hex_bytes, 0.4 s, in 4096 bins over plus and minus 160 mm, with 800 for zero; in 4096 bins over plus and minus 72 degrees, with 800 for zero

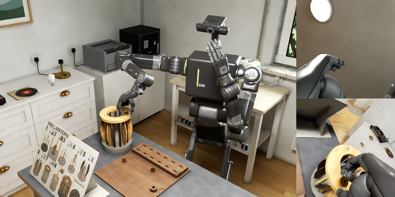R -121 804 1463, 0 100 0, -100 0 6, 33, tips 15 23 125, 24 70 126, 7 70 126, -10 41 62, -22 39 57. L 327 431 1433, -34 -53 78, 21 76 61, 96, tips 15 12 123, 21 -106 124, 4 -106 125, -13 -107 122, -28 -104 102. Base. Camera 1885, 0 44 90, 100 0 0

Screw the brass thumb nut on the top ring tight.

7FD7FE80380A7FA35CA888008008008008008008008008008007F580E800800800801805809800800800000800800800800800800800800800800800800800800800800800800
